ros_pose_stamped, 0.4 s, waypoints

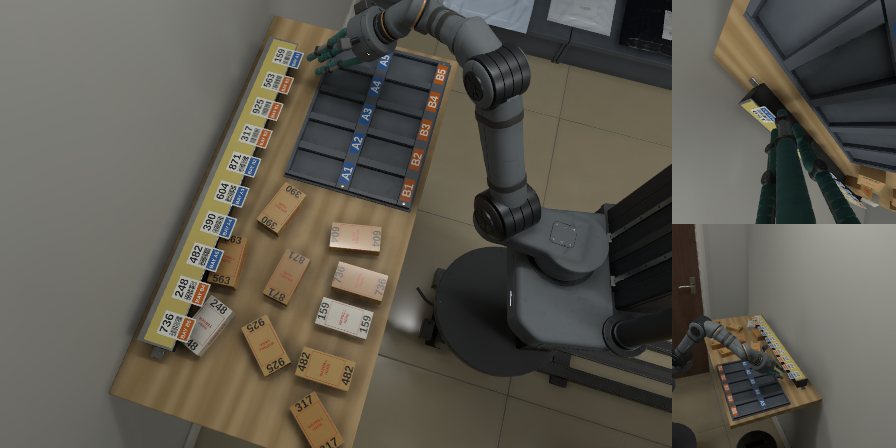R 635 -387 27, 71 -6 -71, -70 6 -71, 26. Camera 516 374 1028, 3 -34 -94, -99 -10 0
pose: {position: {x: 0.6353, y: -0.3872, z: 0.0265}, orientation: {x: -0.624, y: 0.680, z: -0.282, w: 0.260}}
gripper: {position: 0.0259}

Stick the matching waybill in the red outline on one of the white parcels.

pose: {position: {x: 0.6626, y: -0.4017, z: 0.0106}, orientation: {x: -0.579, y: 0.707, z: -0.315, w: 0.258}}
